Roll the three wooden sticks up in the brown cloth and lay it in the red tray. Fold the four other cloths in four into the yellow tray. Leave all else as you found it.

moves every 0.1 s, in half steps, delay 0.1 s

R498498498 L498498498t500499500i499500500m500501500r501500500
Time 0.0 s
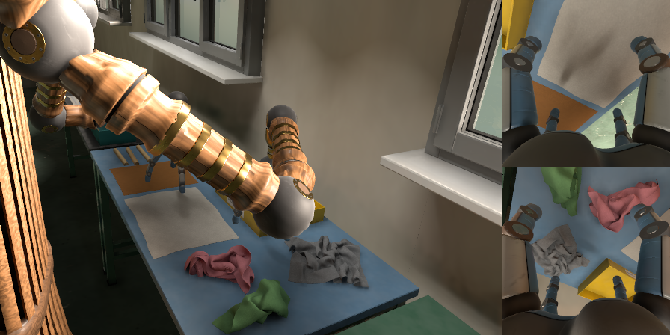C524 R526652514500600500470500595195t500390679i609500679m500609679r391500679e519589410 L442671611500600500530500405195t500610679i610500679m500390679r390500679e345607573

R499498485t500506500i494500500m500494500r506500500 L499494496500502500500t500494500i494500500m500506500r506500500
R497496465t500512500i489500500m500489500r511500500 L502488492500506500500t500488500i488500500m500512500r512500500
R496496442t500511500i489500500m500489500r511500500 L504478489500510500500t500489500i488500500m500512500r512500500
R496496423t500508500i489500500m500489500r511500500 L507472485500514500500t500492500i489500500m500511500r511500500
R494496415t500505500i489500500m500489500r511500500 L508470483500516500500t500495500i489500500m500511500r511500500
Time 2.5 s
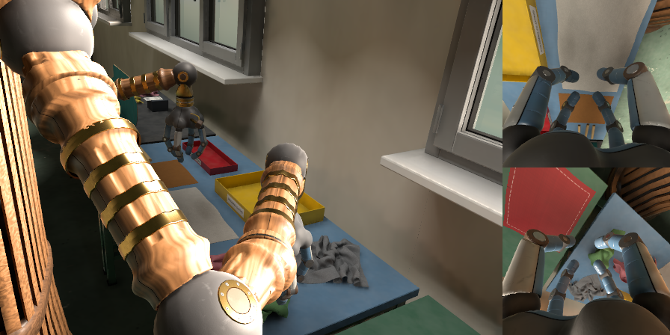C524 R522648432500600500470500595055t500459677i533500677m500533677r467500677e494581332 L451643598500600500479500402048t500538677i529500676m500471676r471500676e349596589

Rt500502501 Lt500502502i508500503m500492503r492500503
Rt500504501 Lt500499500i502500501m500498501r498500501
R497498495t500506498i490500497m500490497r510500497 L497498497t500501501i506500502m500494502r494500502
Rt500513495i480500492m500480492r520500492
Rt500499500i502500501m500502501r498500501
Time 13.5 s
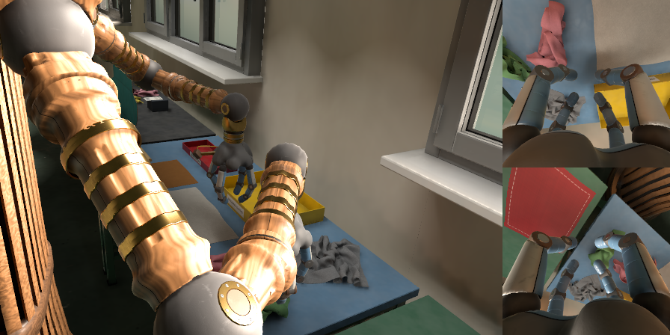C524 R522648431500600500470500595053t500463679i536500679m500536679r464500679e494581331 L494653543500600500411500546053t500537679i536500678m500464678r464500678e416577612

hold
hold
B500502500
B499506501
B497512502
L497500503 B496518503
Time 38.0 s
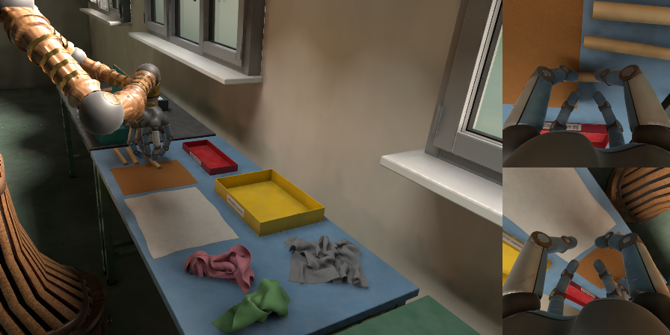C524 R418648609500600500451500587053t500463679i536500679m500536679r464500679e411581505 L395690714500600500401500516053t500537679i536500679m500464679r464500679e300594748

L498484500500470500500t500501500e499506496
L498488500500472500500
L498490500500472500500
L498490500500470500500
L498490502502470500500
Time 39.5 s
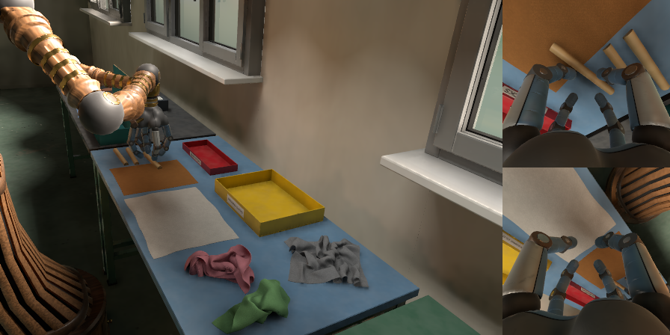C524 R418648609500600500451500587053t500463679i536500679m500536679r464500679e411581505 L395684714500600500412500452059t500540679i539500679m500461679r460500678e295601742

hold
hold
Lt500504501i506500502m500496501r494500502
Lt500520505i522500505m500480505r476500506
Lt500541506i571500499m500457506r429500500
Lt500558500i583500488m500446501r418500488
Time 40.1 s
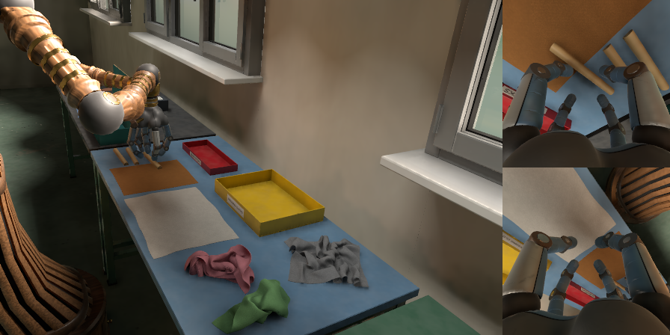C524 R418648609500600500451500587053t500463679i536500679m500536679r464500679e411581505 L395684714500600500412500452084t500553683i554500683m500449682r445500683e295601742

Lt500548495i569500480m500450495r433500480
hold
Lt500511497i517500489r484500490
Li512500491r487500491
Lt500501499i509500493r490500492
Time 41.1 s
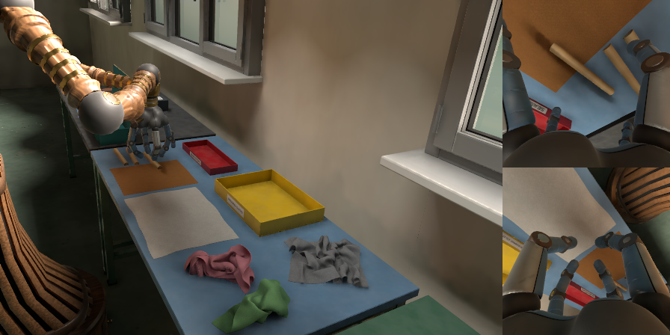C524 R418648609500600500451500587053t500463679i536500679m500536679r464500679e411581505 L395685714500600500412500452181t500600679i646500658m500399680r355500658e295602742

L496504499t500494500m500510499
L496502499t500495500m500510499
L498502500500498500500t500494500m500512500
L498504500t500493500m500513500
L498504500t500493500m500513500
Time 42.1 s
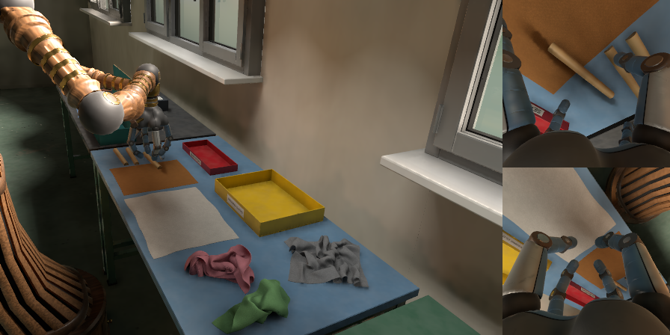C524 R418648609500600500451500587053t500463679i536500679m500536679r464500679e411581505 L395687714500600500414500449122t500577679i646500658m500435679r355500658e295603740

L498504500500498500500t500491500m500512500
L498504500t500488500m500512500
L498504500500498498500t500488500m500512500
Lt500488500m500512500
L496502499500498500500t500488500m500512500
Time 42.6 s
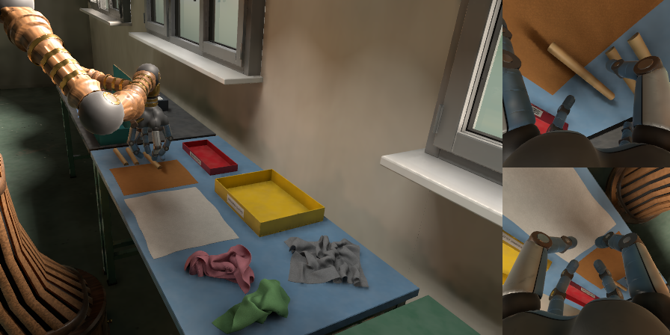C524 R418648609500600500451500587053t500463679i536500679m500536679r464500679e411581505 L395689714500600500415500448087t500560679i646500658m500453679r355500658e295604740

L498504500t500488500m500512500
L498504500t500488500m500511500
L498504500500498500500t500488500m500505500
L498504500t500488500m500504500
L498504500t500488500
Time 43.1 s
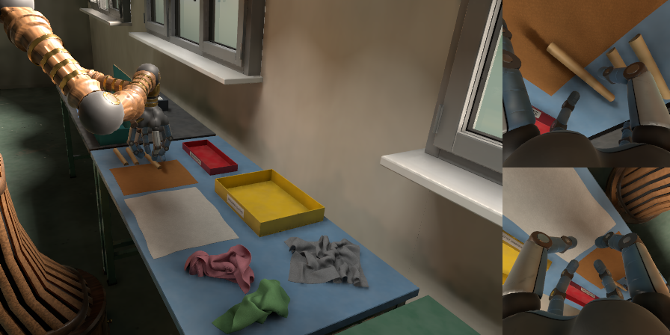C524 R418648609500600500451500587053t500463679i536500679m500536679r464500679e411581505 L395690714500600500416500446053t500541679i646500658m500467679r355500658e295604739

L496502499500498498500t500498499i499500501m500506498r501500501
L496502499t500498500i500500499m500501500r499500500
L498502500t500498500i500500499m500501500
L498502500t500494498i498500502m500504498r503500503
Lt500498500i501500499m500499500r501500500
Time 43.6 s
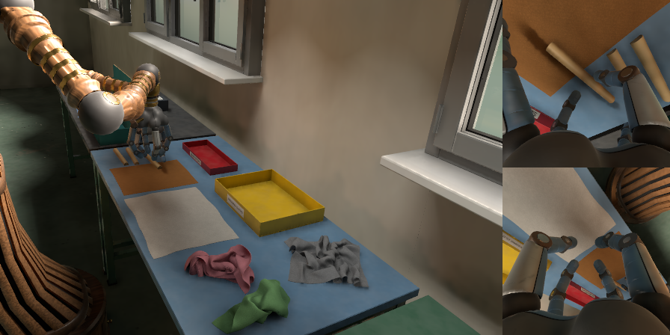C524 R418648609500600500451500587053t500463679i536500679m500536679r464500679e411581505 L395691714500600500416500445042t500532679i645500658m500471679r354500658e294605738

hold
Lr497500497
Lr497500497
Li503500497r497500497
L498502500i503500497
L498506500i503500497r497500497
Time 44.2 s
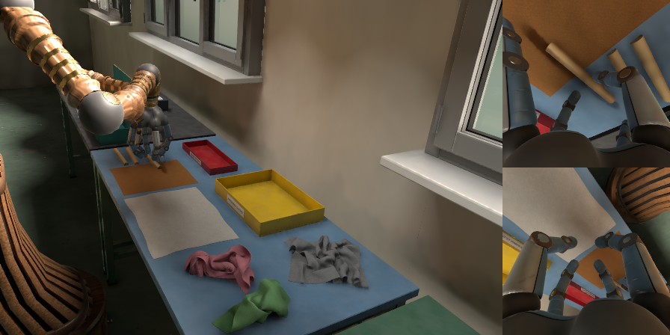C524 R418648609500600500451500587053t500463679i536500679m500536679r464500679e411581505 L395691714500600500416500446041t500531679i640500662m500470678r359500662e294605738

L498512500i503500497r497500497
L498518502500498500500i503500498r497500497
L498520500i504500497r497500497
L498518500500500500500i505500496
L496514501i505500495r495500496
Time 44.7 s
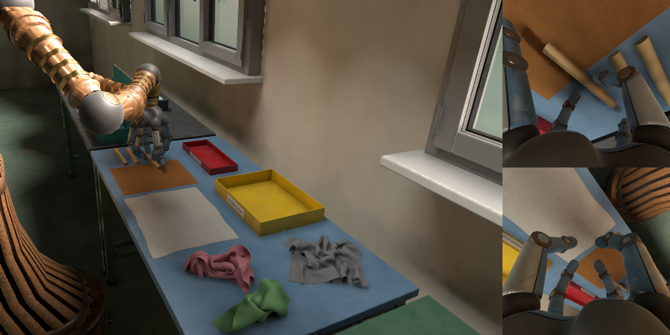C524 R418648609500600500451500587053t500463679i536500679m500536679r464500679e411581505 L395696714500600500417500445041t500531679i641500662m500470678r363500665e294606737

L496510499i504500496r494500495
hold
L498500500r495500496
Lr495500496
Lr495500496
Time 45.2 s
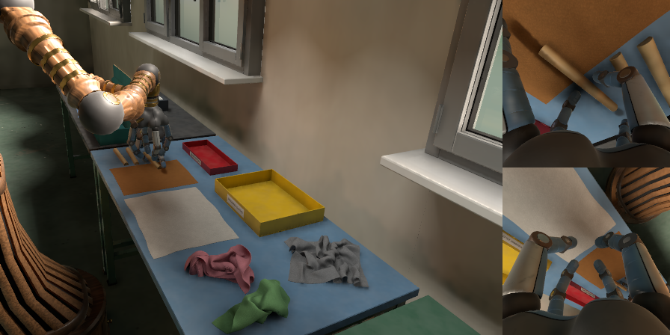C524 R418648609500600500451500587053t500463679i536500679m500536679r464500679e411581505 L395698714500600500416500445041t500531679i646500658m500470678r360500663e295607736

Lr496500496
Lt500494500m500505500
Lt500489500m500510500
Lt500488500m500511500
Lt500489500m500512500
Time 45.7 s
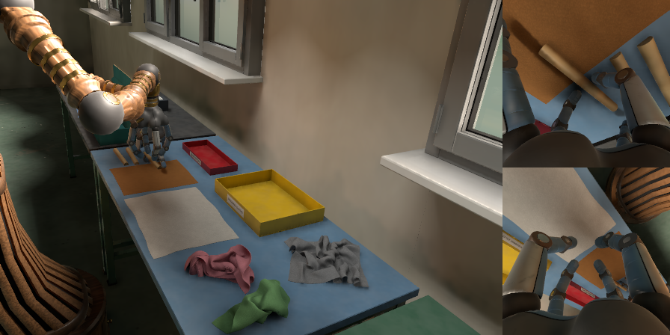C524 R418648609500600500451500587053t500463679i536500679m500536679r464500679e411581505 L395698714500600500416500445032t500526679i646500658m500474679r358500661e295607736

Lt500497498i499500501m500505498r497500497
Lt500494496i494500505m500509495r500499500
L498500500t500493496i492500506m500510494r504500504
Lt500496499i492500506m500505498r506500505
Li492500506m500503499
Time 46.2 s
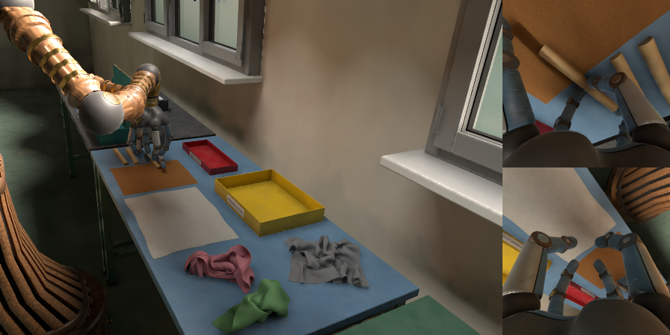C524 R418648609500600500451500587053t500463679i536500679m500536679r464500679e411581505 L395698714500600500416500445012t500516677i641500662m500484677r361500664e295607736

L498502500i493500505
Li494500504m500504498r501500500
Li494500504
L498500500
Li496500503r504500503
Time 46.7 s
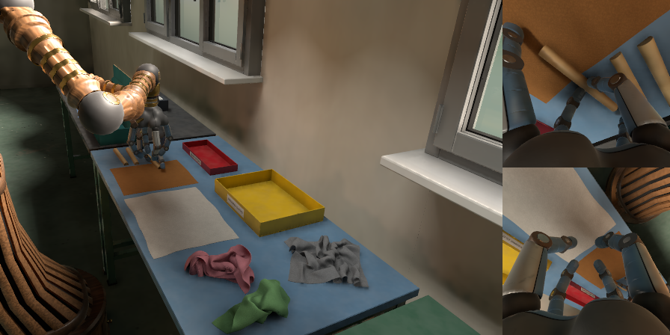C524 R418648609500600500451500587053t500463679i536500679m500536679r464500679e411581505 L395698714500600500416500445012t500516678i631500669m500484677r366500667e295607736

L498502500r507500504
hold
hold
hold
hold
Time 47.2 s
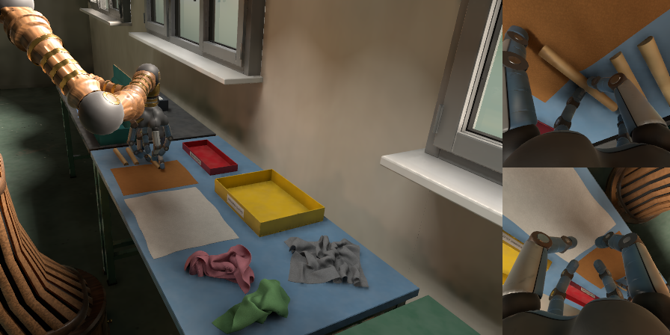C524 R418648609500600500451500587053t500463679i536500679m500536679r464500679e411581505 L395698714500600500416500445012t500516678i627500671m500484677r373500671e295607736

hold
hold
hold
hold
hold
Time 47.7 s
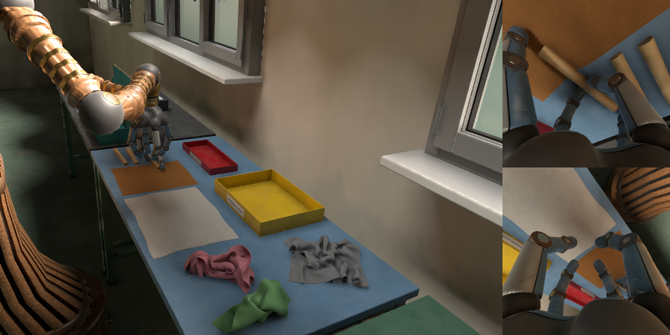C524 R418648609500600500451500587053t500463679i536500679m500536679r464500679e411581505 L395698714500600500416500445012t500516678i627500672m500484677r373500671e295607736

L498488500
L498480498
L500480492t500498499m500504498
L501484486t500498499i499500501m500503499r501500501
L505488478500502500500t500502502i519500486m500496503r481500487
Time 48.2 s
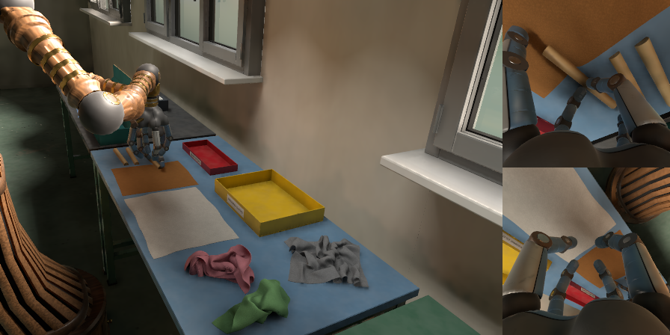C524 R418648609500600500451500587053t500463679i536500679m500536679r464500679e411581505 L395695713500600500417500445006t500513677i627500672m500487676r373500671e294607736

L504494482t500503501m500496502
Lt500503502m500495503
L498498500t500500501m500499500
Lt500496499i498500501m500505498r501500501
L497496503t500493496i492500506m500509495r506500505
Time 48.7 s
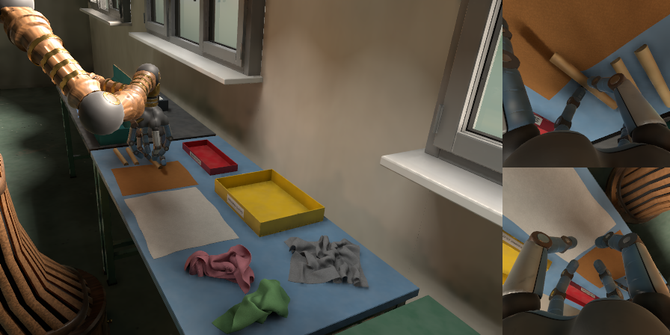C524 R418648609500600500451500587053t500463679i536500679m500536679r464500679e411581505 L396694710500600500416500446012t500516679i645500658m500484678r355500658e296607736

L495492505t500501501i501500499m500500502r499500499
L494488507t500501501i503500498m500498501r498500498
L496488509t500504502i505500496m500494503r496500496
L496488509m500498502
L494488507500502500500i501500499
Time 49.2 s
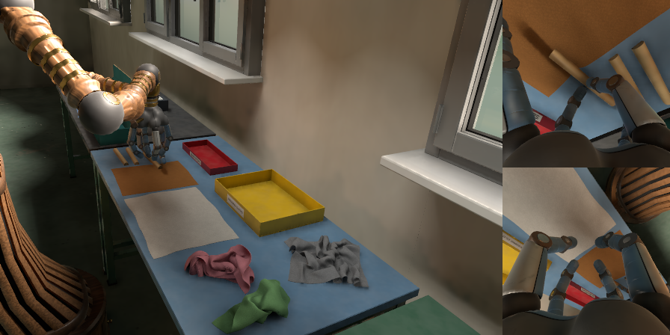C524 R418648609500600500451500587053t500463679i536500679m500536679r464500679e411581505 L395691711500600500416500446007t500513678i645500658m500486677r355500658e295606737

L495492505
hold
Lm500500499
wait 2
Lt500508503m500492503
Lt500528509m500474509
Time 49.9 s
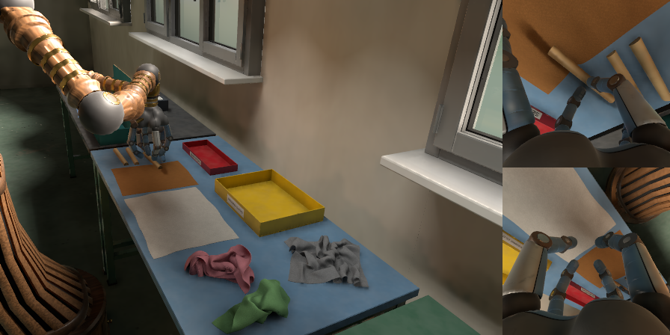C524 R418648609500600500451500587053t500463679i536500679m500536679r464500679e411581505 L395690712500600500416500446010t500515678i646500658m500485678r354500657e294606738

Lt500562508m500442509
Lt500575500m500427501
Lt500555495m500432492
Lt500533492
Lt500515494
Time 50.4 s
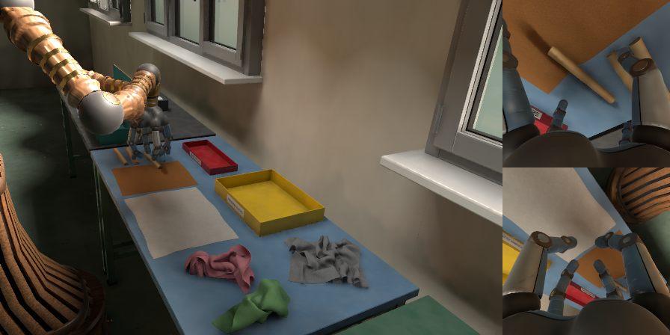C524 R418648609500600500451500587053t500463679i536500679m500536679r464500679e411581505 L395690712500600500416500446163t500594685i646500658m500411686r354500657e294606738

Lm500493497
hold
hold
hold
Lt500489500m500506500
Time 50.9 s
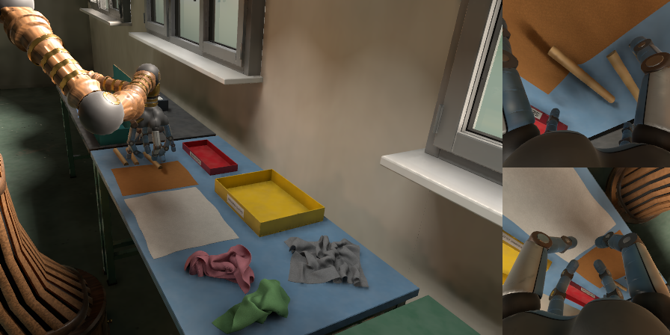C524 R418648609500600500451500587053t500463679i536500679m500536679r464500679e411581505 L395690712500600500416500446195t500609679i646500658m500391679r354500657e294606738

Lt500486500m500511500
L500500502t500488500m500511500
L500500502500498500500t500493500m500511500
L498500502t500496500m500511500
L498502502t500496500m500511500
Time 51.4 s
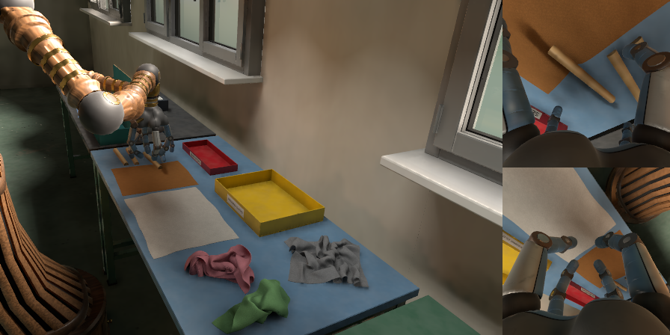C524 R418648609500600500451500587053t500463679i536500679m500536679r464500679e411581505 L395690713500600500416500446170t500594679i646500658m500404679r354500657e295606738

Lt500495500m500511500
L498500502t500493500m500511500
L498500502t500492500m500511500
L498502502t500492500m500511500
Lt500493500m500511500
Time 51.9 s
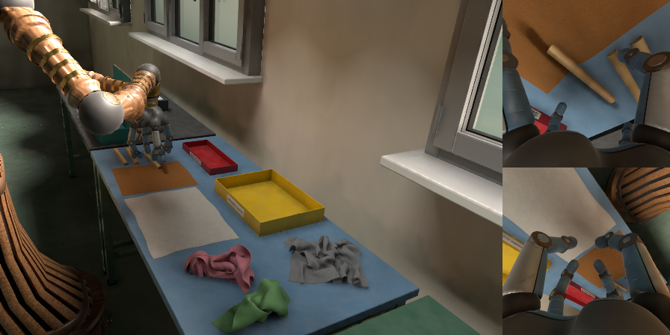C524 R418648609500600500451500587053t500463679i536500679m500536679r464500679e411581505 L395691713500600500416500446144t500585679i646500658m500421679r354500657e294606737

L498500502500498500500t500493500m500511500
L498500502t500492500m500512500
L498502502t500492500m500512500
Lt500491500m500512500
L498500502t500489500m500513500
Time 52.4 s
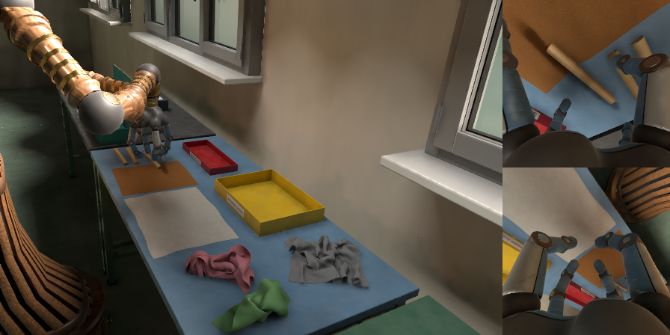C524 R418648609500600500451500587053t500463679i536500679m500536679r464500679e411581505 L395691714500600500417500445114t500572679i646500658m500438679r354500657e294606737

L497500503t500488500m500513499
Lt500488500m500513494
L498500502500498500500t500488500m500513489
L498502502t500488500m500511487
Lt500488495m500511490
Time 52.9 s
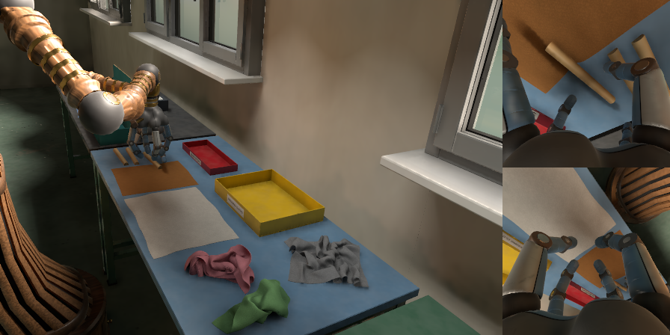C524 R418648609500600500451500587053t500463679i536500679m500536679r464500679e411581505 L395692714500600500417500444075t500554679i646500658m500459673r354500657e294606737

Lt500488489m500510494
L498500502t500489487m500503497
Lt500489489m500503499
Lt500490494m500503500
L498500500t500492497m500503500
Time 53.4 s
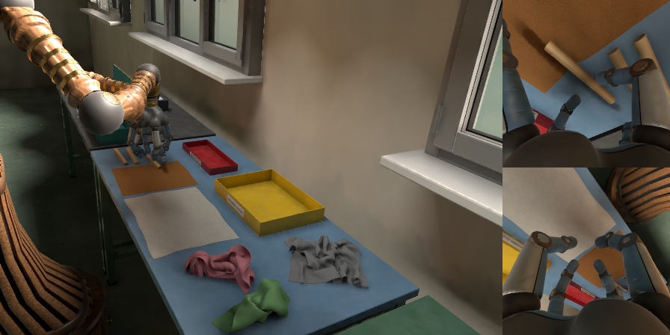C524 R418648609500600500451500587053t500463679i536500679m500536679r464500679e411581505 L395692715500600500417500444044t500535665i646500658m500470663r354500657e294606737

Lt500502503i499500501m500503498r501500501
Lt500504502i494500505m500506497r505500504
Lt500502499i501500500m500500501r499500500
Lt500498498
Lt500496498m500498501r498500498
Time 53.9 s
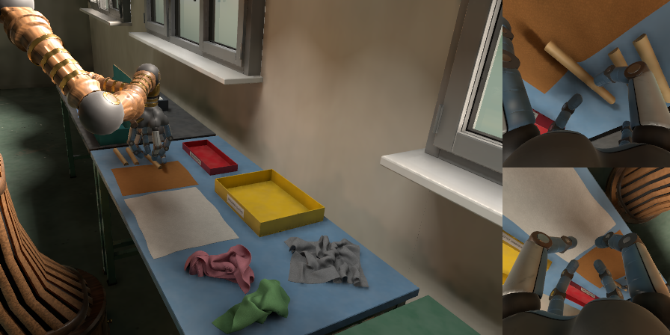C524 R418648609500600500451500587053t500463679i536500679m500536679r464500679e411581505 L395693715500600500417500444036t500532664i643500660m500476661r356500659e294606737

L498504500t500495498i499500501m500503498r503500502
L496508499t500497500i501500500m500499500r500499500
L496512499r499500499
L498516502500498498500m500498501
L498518500
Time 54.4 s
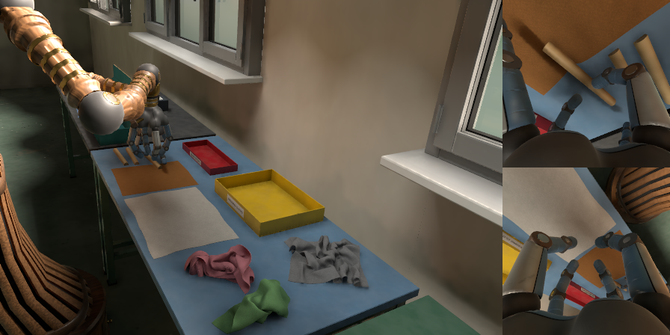C524 R418648609500600500451500587053t500463679i536500679m500536679r464500679e411581505 L395694714500600500417500444033t500527663i646500657m500474662r355500658e294607736

L496518499
L496514499
L498512500e508498502
L498510500
L498506502
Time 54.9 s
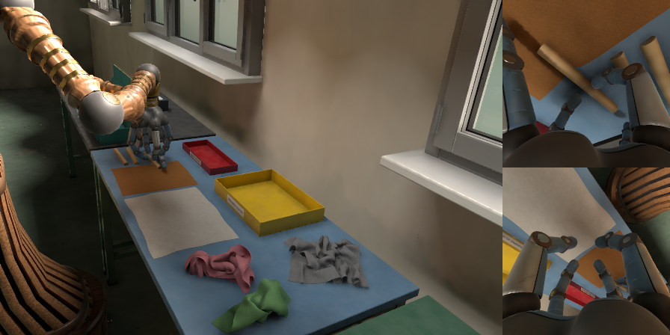C524 R418648609500600500451500587053t500463679i536500679m500536679r464500679e411581505 L395699714500600500417500444033t500527663i645500659m500474663r354500657e294608735

hold
hold
hold
L498502500
L498504500
L498504500
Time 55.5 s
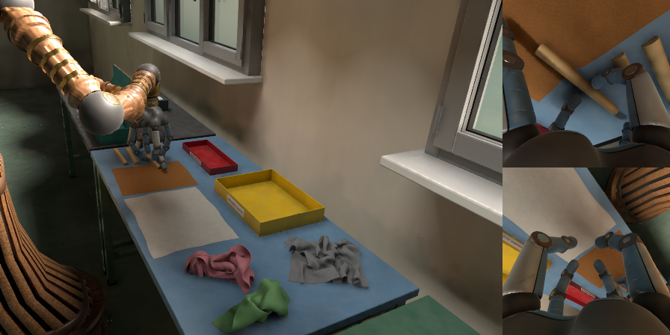C524 R418648609500600500451500587053t500463679i536500679m500536679r464500679e411581505 L395701714500600500417500444033t500527663i645500659m500474663r354500657e294608735

L498500500
hold
hold
L498500502
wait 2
L498500500
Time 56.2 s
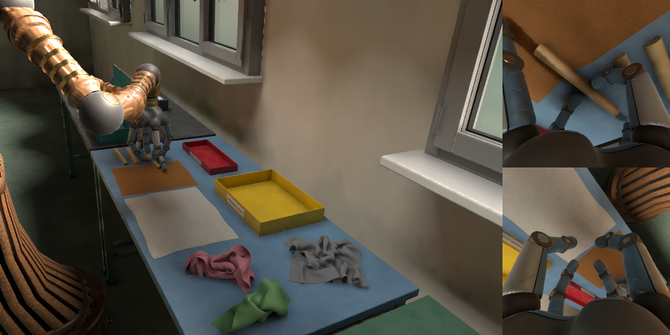C524 R418648609500600500451500587053t500463679i536500679m500536679r464500679e411581505 L395702714500600500417500444033t500527663i645500659m500474663r354500657e294608735

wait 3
L498500500
L498504500
L498506500
L498502500
hold
hold
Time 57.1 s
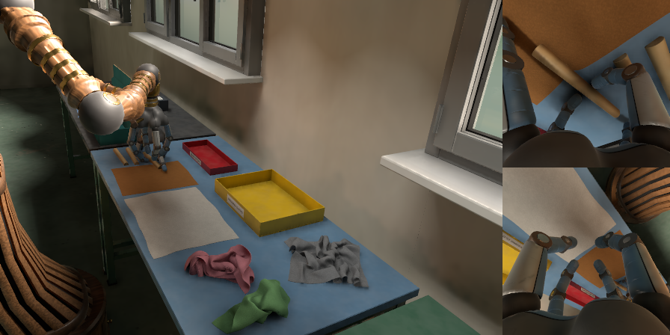C524 R418648609500600500451500587053t500463679i536500679m500536679r464500679e411581505 L395703714500600500417500444033t500527663i645500659m500474663r354500657e295608734

L498500502
L498502502
L498502500
L498502500
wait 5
Lm500499501
hold
Lt500501501
hold
Lt500496501m500504501
Lm500505500
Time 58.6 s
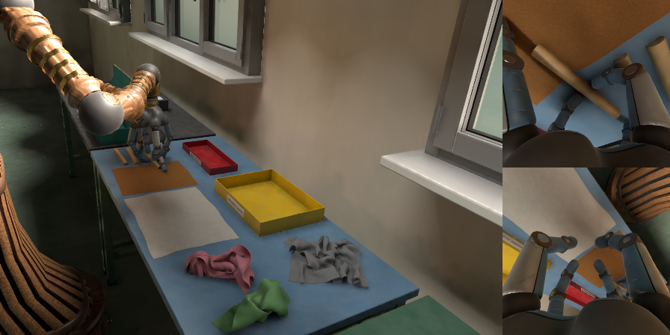C524 R418648609500600500451500587053t500463679i536500679m500536679r464500679e411581505 L395703715500600500417500444033t500527663i645500659m500474663r354500657e295609734

Lt500495500m500505500
Lt500495500m500505500
Lt500496500m500505500
Lt500496500m500505500
Lt500501500m501500500
